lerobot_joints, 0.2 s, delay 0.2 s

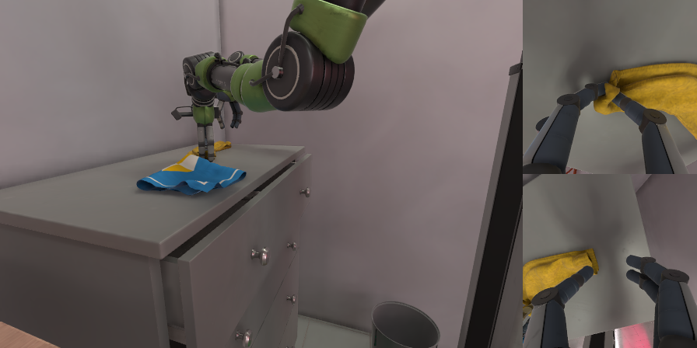R joints 15 44 57 41 -101 92, 702 -315 267, 0 1 -100, -17 -99 -1, 46, tips 0 -32 145, 12 31 146, -12 31 146. L joints -25 19 85 17 -62 156, 601 -54 201, 7 -6 -100, 68 -72 9, 13, tips 0 9 146, 12 -8 148, -12 -35 146. Torso joints 741. Base. Camera 90 542 328, 47 -85 -24, -88 -48 -2
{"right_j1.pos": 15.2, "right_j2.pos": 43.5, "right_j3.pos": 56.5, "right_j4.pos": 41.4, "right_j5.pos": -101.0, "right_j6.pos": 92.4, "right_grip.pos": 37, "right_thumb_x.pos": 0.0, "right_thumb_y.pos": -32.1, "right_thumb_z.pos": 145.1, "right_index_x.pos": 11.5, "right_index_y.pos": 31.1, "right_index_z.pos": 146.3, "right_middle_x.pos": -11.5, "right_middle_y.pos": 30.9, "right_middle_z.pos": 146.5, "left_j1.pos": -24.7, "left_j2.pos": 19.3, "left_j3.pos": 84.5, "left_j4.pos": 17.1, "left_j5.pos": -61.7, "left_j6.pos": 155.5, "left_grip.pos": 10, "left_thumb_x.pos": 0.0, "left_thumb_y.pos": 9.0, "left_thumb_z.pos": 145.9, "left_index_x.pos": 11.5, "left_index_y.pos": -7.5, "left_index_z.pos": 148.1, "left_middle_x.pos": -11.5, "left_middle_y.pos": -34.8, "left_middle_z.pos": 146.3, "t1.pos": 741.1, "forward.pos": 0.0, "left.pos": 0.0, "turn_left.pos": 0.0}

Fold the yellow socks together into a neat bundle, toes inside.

{"right_j1.pos": 15.2, "right_j2.pos": 43.6, "right_j3.pos": 56.4, "right_j4.pos": 41.3, "right_j5.pos": -101.0, "right_j6.pos": 92.4, "right_grip.pos": 36, "right_thumb_x.pos": 0.0, "right_thumb_y.pos": -32.2, "right_thumb_z.pos": 145.1, "right_index_x.pos": 11.5, "right_index_y.pos": 31.2, "right_index_z.pos": 146.2, "right_middle_x.pos": -11.5, "right_middle_y.pos": 31.0, "right_middle_z.pos": 146.4, "left_j1.pos": -24.7, "left_j2.pos": 18.9, "left_j3.pos": 84.0, "left_j4.pos": 17.3, "left_j5.pos": -60.9, "left_j6.pos": 155.1, "left_grip.pos": 0, "left_thumb_x.pos": 0.0, "left_thumb_y.pos": -3.4, "left_thumb_z.pos": 141.0, "left_index_x.pos": 11.5, "left_index_y.pos": 1.3, "left_index_z.pos": 142.8, "left_middle_x.pos": -11.5, "left_middle_y.pos": -27.6, "left_middle_z.pos": 145.1, "t1.pos": 740.7, "forward.pos": 0.0, "left.pos": 0.0, "turn_left.pos": 0.0}
